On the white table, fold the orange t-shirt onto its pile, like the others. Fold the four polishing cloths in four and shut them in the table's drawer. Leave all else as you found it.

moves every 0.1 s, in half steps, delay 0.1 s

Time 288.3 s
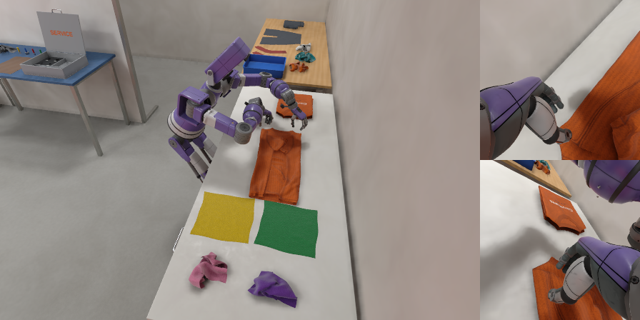C542 R541769647500600500574500567042t515519624i521575626m504575626r487576622e505727558 L597769637499600501414499550041t515481625i521425625m504425625r487424621e545724717

L499500492 B499504501
L499500492 B499503501
L499500492 B499503500
hold
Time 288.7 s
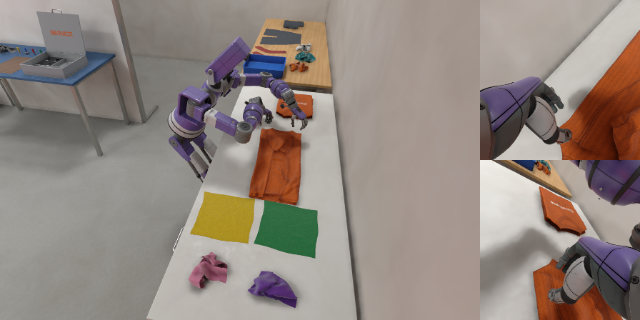C542 R542769649500600500574500567042t515519624i521575626m504575626r487576622e505727559 L598769637499600501414499551041t515481625i521425625m504425625r487424621e546725718

L501500497
L501500497 B500501501
hold
hold
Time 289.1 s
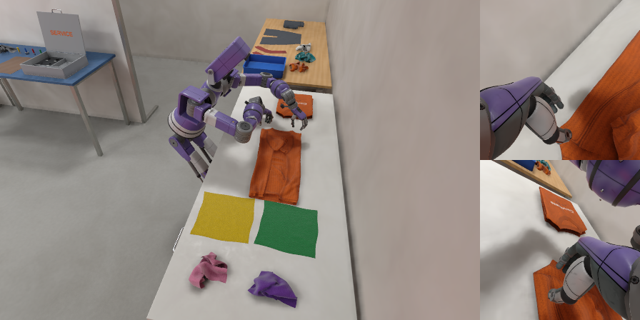C542 R542769649500600500574500567042t515519624i521575626m504575626r487576622e505727560 L598769637499600501414499551041t515481625i521425625m504425625r487424621e546725718

hold
hold
hold
hold
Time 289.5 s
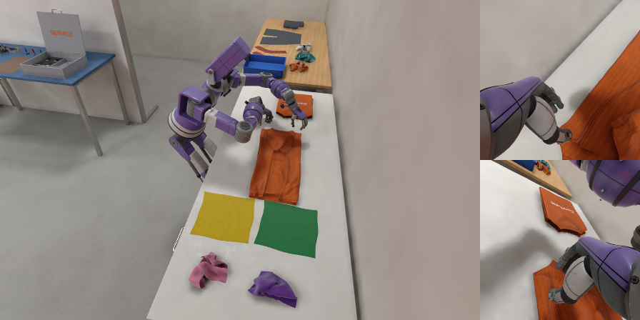C542 R542769649500600500574500567042t515519624i521575626m504575626r487576622e505727560 L598769637499600501414499551041t515481625i521425625m504425625r487424621e546725718

R501500502 L501500502500504500500
R501502504 L503502503500508500500
R503504508 L507504506500512500500
R502504510 L508504510500518500500
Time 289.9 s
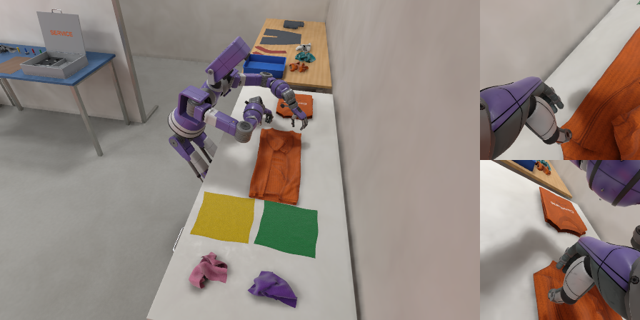C542 R542770650500600500574500567042t515519624i521575626m504575626r487576622e506727560 L598770637500600501417499555041t515481625i521425625m504425625r487424621e546725719

R502504512500498500500 L509504514500522500500
R502506512 L509504514498524501500
R502506512 L509506514498526501500
R503506514 L512506515500526500500
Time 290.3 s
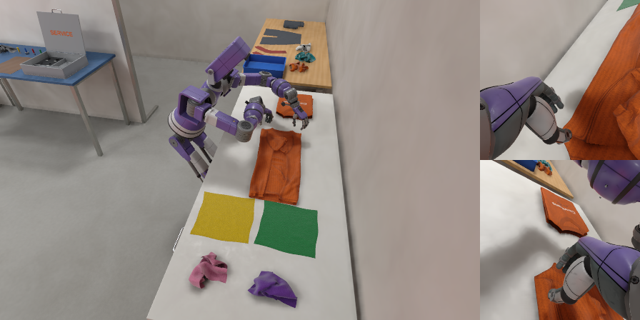C542 R543771653500600500573500568042t515519624i521575626m504575626r487576622e507728563 L600771640499600500428499569041t515481625i521425625m504425625r487424621e544725721

R505504513 L511506513500526500500
R505504513500498500500 L509506514500526500500
R502506512 L509506514500526500500
R500506513 L511506513499526498500
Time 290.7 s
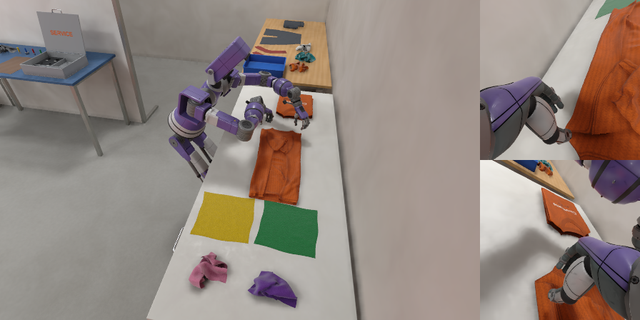C542 R543772655500600499573500569042t515519624i521575626m504575626r487576622e508728565 L603772643500600501442499582041t515481625i521425625m504425625r487424621e544725722

R503506514 L511506513499526498500
R503506514 L509506514500526500500
R503506514501498502500 L509504514500526500500
R502506512 L509504514500526500500
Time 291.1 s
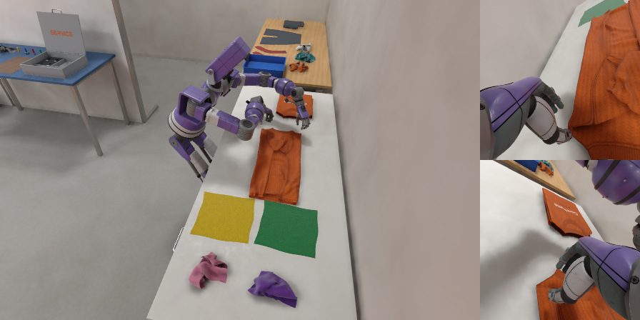C542 R544773658500600500572500569042t515519624i521575626m504575626r487576622e509729568 L605773646500600500459500591041t515481625i521425625m504425625r487424621e544726721

R504506511 L509506514500524500500
R503504509 L509506512500520500500
R501502508 L507504508500514500500
R500502506 L504502505500510500500
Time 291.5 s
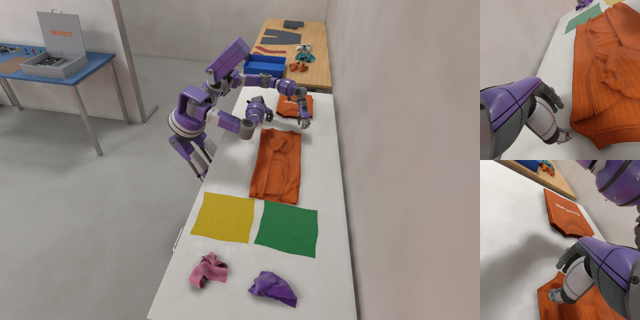C542 R544774661499600500572501569042t515519624i521575626m504575626r487576622e509729570 L607774648500600500473500596041t515481625i521425625m504425625r487424621e545727718

hold
hold
hold
R501504497500498500500 L500504500500502500500
R501508497500494500500 L500510500
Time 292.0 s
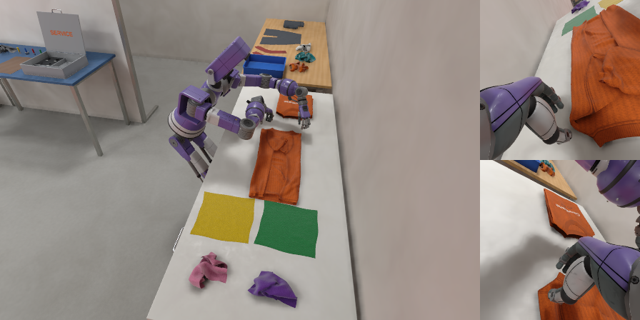C542 R544774661500600500572500569042t515519624i521575626m504575626r487576622e509729570 L607774649500600500475500597041t515481625i521425625m504425625r487424621e546727718

R500516496500490500500 L499518498501504502500
R500522494502490499500 L499522496501506502500e504502492
R500526494502488499500 L498526494500508500500
R500526496499486498500 L498526494500506500500
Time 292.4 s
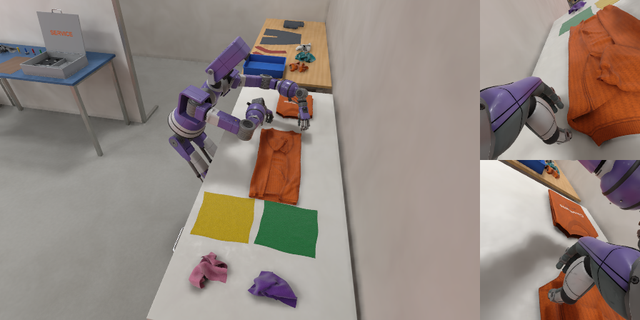C542 R545778660500600500567500574042t515519624i521575626m504575626r487576622e508732568 L607778648499600500479500598041t515481625i521425625m504425625r487424621e546728716

R500526496499486498500 L496528495500506500500
R500526494500488500500 L499526496500508500500
R500528494500488500500 L499526496500508500500
R500526496500488500500 L498526494500506500500
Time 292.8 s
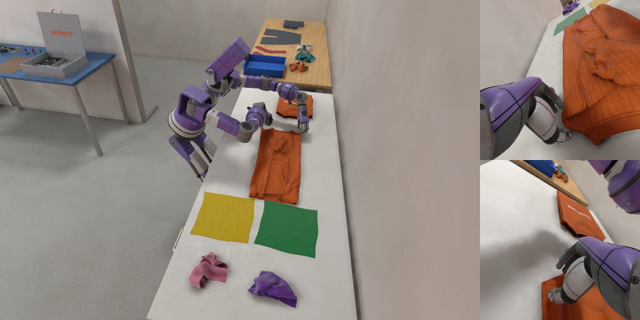C542 R545784659500600500559500580042t515519624i521575626m504575626r487576622e507734567 L606784647499600500485500599041t515481625i521425625m504425625r487424621e546731714

R500520496500490500500 L499520496500504500500
R499512498500494500500 L499512498500504500500
R499506498500496500500
hold
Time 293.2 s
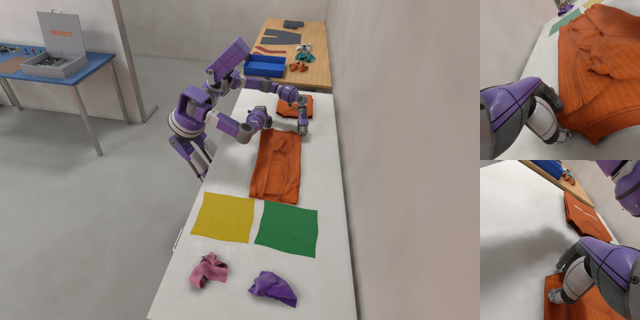C542 R545787658501600500554500584042t515519624i521575626m504575626r487576622e507734567 L606787647499600500488500599041t515481625i521425625m504425625r487424621e547732713

R500500500
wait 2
R500502500 L500502500
R500504500 L500506500
R500506500 L500506500
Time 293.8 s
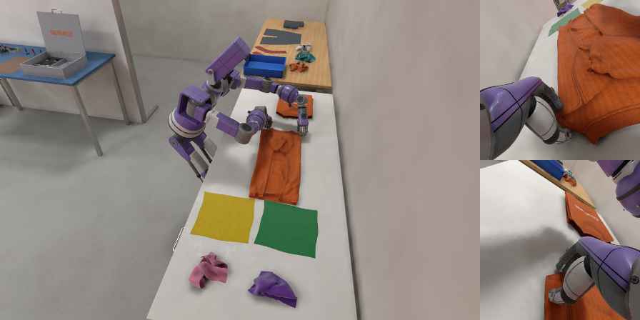C542 R545788658501600500554500584042t515519624i521575626m504575626r487576622e507735567 L606788647499600500488500599041t515481625i521425625m504425625r487424621e546732713

R500506500 L500506500
R500506500 L500506500
R500506500 L500506500
R500506500 L500506500
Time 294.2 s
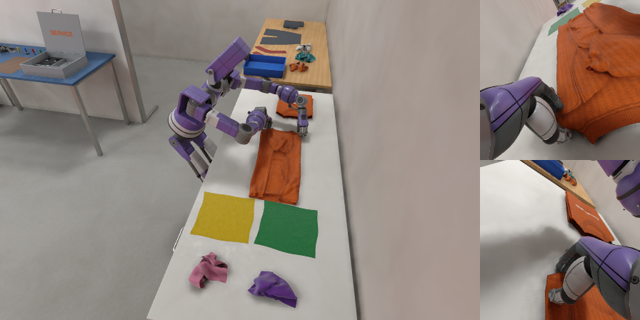C542 R545789658500600500554500584042t515519624i521575626m504575626r487576622e506735567 L606789647499600500488500599042t515481625i521424625m504425625r487424621e546733712

R500506500
R500506500
R500506500 L498506501502500499500
hold
hold
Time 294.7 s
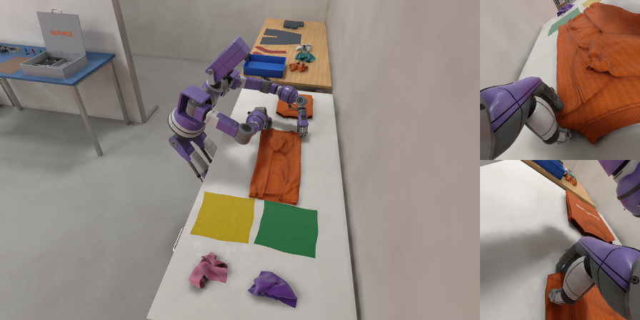C542 R545789658500600500554500584042t515518624i521575626m504575626r487576622e506735567 L606789646500600500488500599041t515481625i521425625m504425625r487424621e546733713

L501506502
Li500500501
hold
Rt501503500i500496500m500497500r500497500 Lt500497500i500502501m500502501r500503500
Rt501505500i500494500m500495500r500495500 Lt500495500i500506500m500504501r500505500
Rm500494500 Lt500495500i500507500
Ri500494500m500494500r500495500 Lt500495500i500507500m500506500r500505500
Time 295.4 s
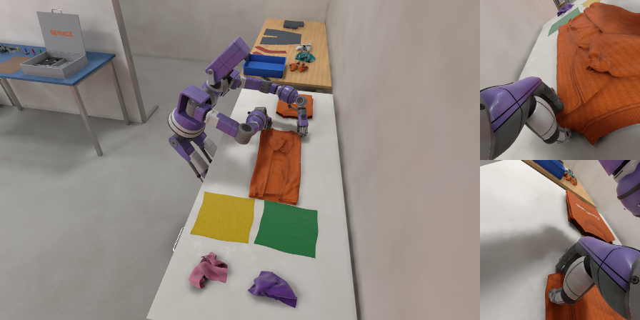C542 R544789658500600500554500584037t515519624i521571626m504571626r487573622e506735567 L606789646500600499488501599036t515478625i521427626m504428626r487428621e546733712

Rt500505500i500494500m500494500r500495500 Lt500495500i500507500m500506500r500505500
Ri500494500m500494500r500495500 Li500508500m500506500r500505500
Rt500505500i500494500m500494500r500495500 Lt500495500i500509499m500506500r500505500
Rt501506500i500494500m500494500r500495500 Lt500495500i500509499m500506500r500505500
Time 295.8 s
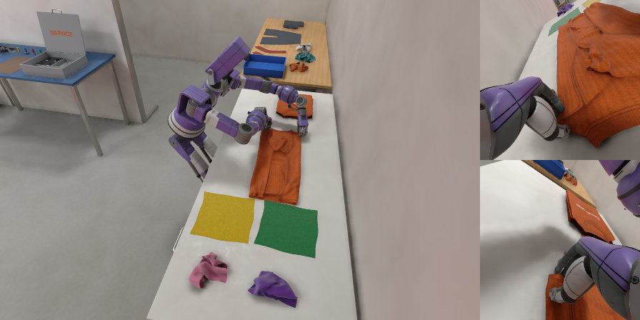C542 R544789658500600500554500584028t514521625i521564626m504564626r487567622e506735567 L606789646500600499488501599025t515473625i521433626m504434626r487434621e546733712

Rt501506500i500494500m500494500r500495500 Lt500495500i500509499m500506500r500505500
Rt501507500i500494500m500494500r500495500 Lt500495500m500506500r500505500
Rt501508500i500493500m500494500r500495500 Lt500495499i500502499m500506499r500505500
Rt501508499i500493499m500494499r500495500 Lt500494499m500506499r500505500
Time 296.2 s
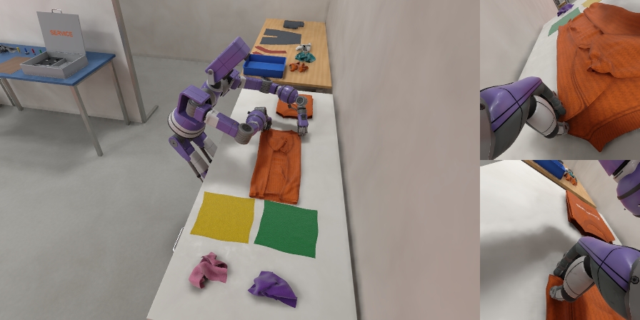C542 R544789658500600500554500584018t514524625i521557626m504557626r487561622e506735567 L606789646500600500488500599013t515468625i521440626m504442626r487440621e546733712

Rt501504499i500493499m500494499r500495500 Lt500494500m500506500r500505500
Ri500493498m500494499r500495500 Lm500505500r500505500
Ri500495499m500495500r500495500 L499508503t500496500i499500500m500505500r500505500
Ri500496499m500495500r500495500 Lt500494499m500506499r500505500
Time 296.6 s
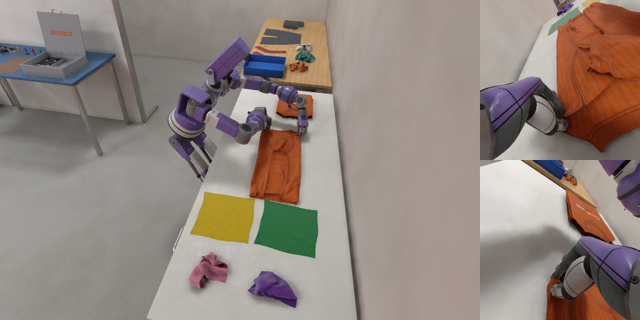C542 R544789658500600500554500584008t514527624i521549625m504551625r487555622e506735567 L606789646500600500488500599005t515463625i521439625m504448626r487446622e546733712

Rt502516496i499495498m501497498r500493500 Lt500494499r500505500
Rt503529490i498487494m501494496 L501508504r500505500
Rt505539483i497482490m501491494 Lt500494500i501500500
R502506499t505535484 Lt499493499
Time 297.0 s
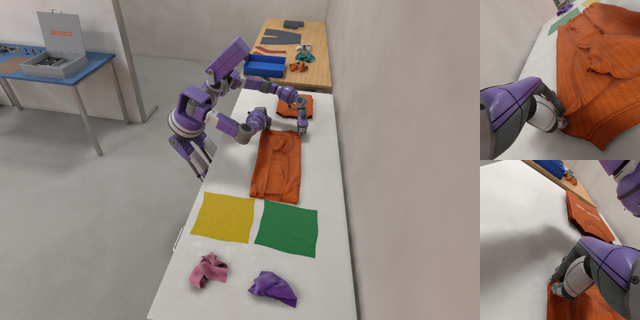C542 R544789658500600500554500584001t514532623i521548625m504549625r487548622e506735567 L606789646500600500488500599001t516461625i520439625m503450626r487452622e546733712

Ri498481490
Rt505535484i497480490m502489495 Lt500491497i500503499m501504498r500498500
R502506499i497479489 Lt502478491i499511497m501508496
Rt505535484 Lt504466482i499518493m502512493
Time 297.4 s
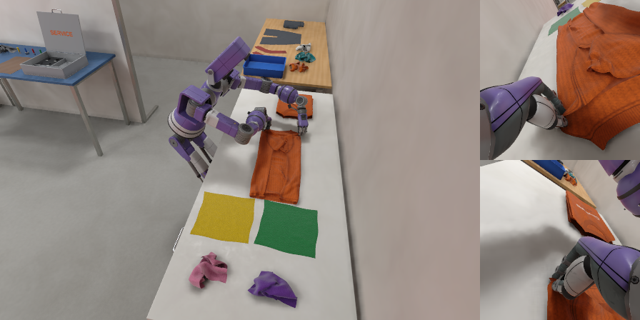C542 R544789658500600500554500584000t515534623i521548625m505549625r487547622e506736567 L606789646500600500488500599000t516459625i521438625m504450627r487452622e546733712

R500508500t505536483m499488493 Lt504463479i499520492m502514492
hold
R500506500 L499510503t503467481
Rm500487493 Lm503511494
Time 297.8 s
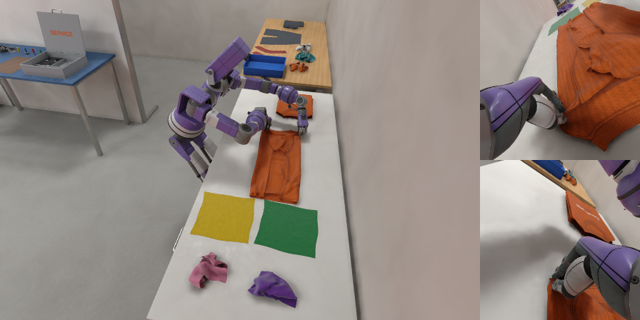C542 R544789658501600500554500584000t515534624i521548625m505549625r487547622e506735567 L606789646500600500488500599000t518454623i522440625m502452625r487451622e546733712

L499508503
hold
Rt505537483 Lm501512493
hold
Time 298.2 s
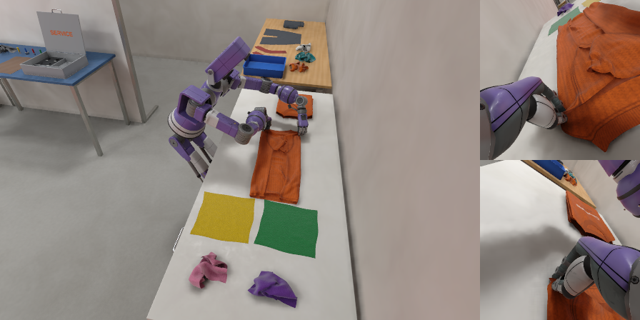C542 R544789658501600500554500584000t514534624i521548625m503548626r487547622e506735567 L606789646500600500487500599000t519454623i522440625m505451626r487451622e546733712

hold
Ri497478488
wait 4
R502506499
hold
hold
R501502497 L499506503
R499496498498502501500 L501500502500500500500
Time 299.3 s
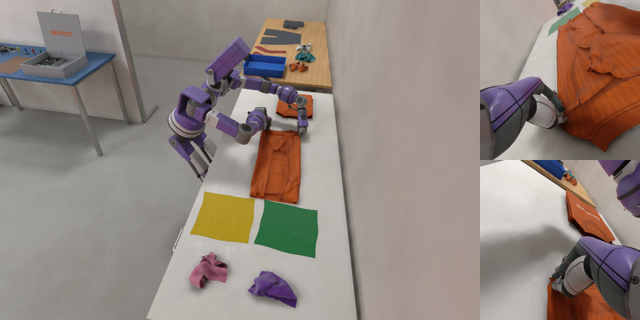C542 R544789658500600500554500584000t515534624i521548625m503548626r487547622e506735567 L606789646500600500487500599000t518453623i522440625m502453625r487451622e546733712

R499488496 L500490500498500501500
R499478496499504503500 L499480498
R498472494497504503500 L498472494497500499500
R496472495497502503500 L500472494496500500500
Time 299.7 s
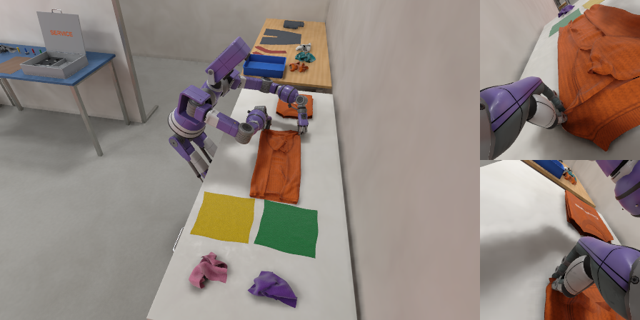C542 R544786657499600499556502583000t515535624i521549625m503548626r487547622e507733567 L606786646500600499487501599000t518453623i522440625m502453625r487451622e546732713

R498472494497502503500 L500472494496500500500
R498474494497504503500 L500474496496500500500
R499480496 L499480496
R497488499 L499488498
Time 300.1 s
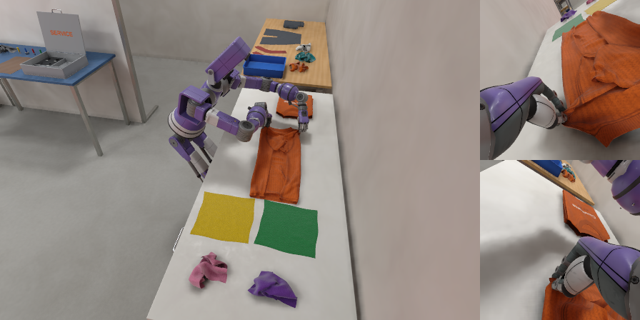C542 R544780656497600496557505582000t515535624i521549625m503548626r487547622e508729566 L606781645500600496487504599000t518453623i522440625m502453625r487451622e546731714

R499494498498500501500
L500498500
hold
hold
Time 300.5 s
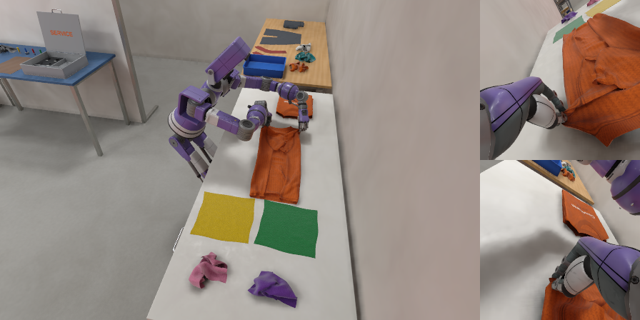C542 R543779656497600496557505582000t515535624i521549625m503548626r487547622e508728566 L605780644500600496487504599000t519453623i522440625m502453625r487451622e546731714

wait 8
R499494496502502499500 L500494494
R497488491504504499500 L500488487504500499500
R495482481508506497500 L497480480508498499500
R495476474509506497500 L497474474510498498500
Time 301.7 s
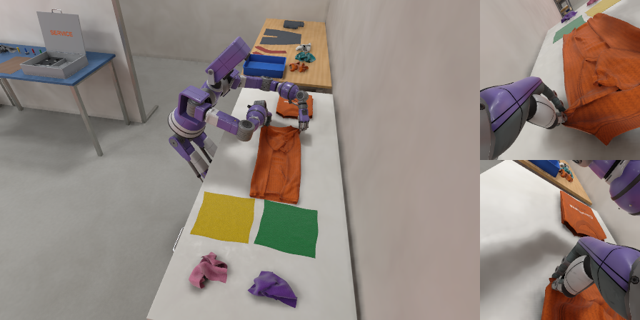C542 R543777654498600499559502580000t515535624i521549625m503548626r487547622e507728563 L605777642501600498487502599000t519453623i522440625m502453625r487451622e547729713

R493472469512508498500 L496470467510498498500
R491470465512508498500 L495470463513498500500
R490472461513508495500 L493470458513496500500
R489476459513508495500 L493472458512496498500e517474466
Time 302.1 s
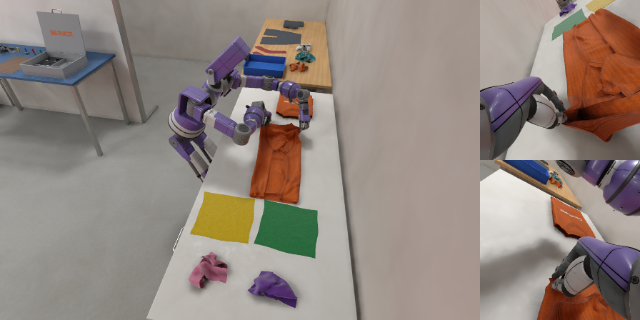C542 R541771647501600507564494577000t515535624i521549625m503548626r487547622e501728553 L604771635501600507485493599000t519453623i522440625m502453625r487451622e550726707

R491478459512508498500 L492476456512498498500
R491480459511506500500 L492478456512498498500
R490480457511506500500 L492480456512498498500
R490480455511506500500 L494480453509498497500
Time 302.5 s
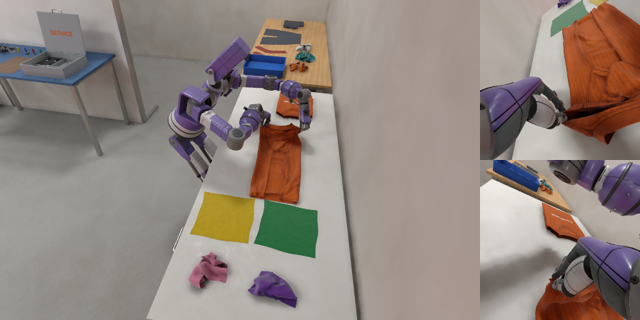C542 R539766638503599516568486572000t515535624i521549625m503548626r487547622e493728543 L603766626503599516483485597000t519453623i522440625m502453625r487451622e553721698

R491484452511506500500 L493482451509498497500
R491486452510506498500 L490484450512498498500
R490488455510504498500 L492488454510498498500
R492490460508504499500 L494490460508498497500
